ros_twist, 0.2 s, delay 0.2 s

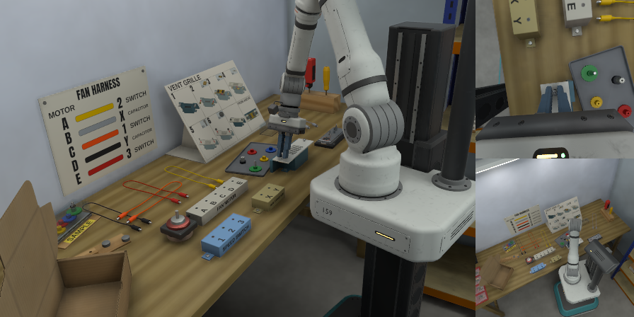R -12 -346 68, 29 5 -96, 19 -98 0, 10. Base. Camera 941 492 650, -61 -67 -42, -72 69 -6

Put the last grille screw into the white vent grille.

twist: {linear: {x: 0.003, y: 0.000, z: 0.011}, angular: {x: 0.00, y: 0.00, z: 0.00}}
gripper: {position: 0.000}
cmd_vel: {linear: {x: 0.000, y: 0.000}, angular: {z: 0.00}}
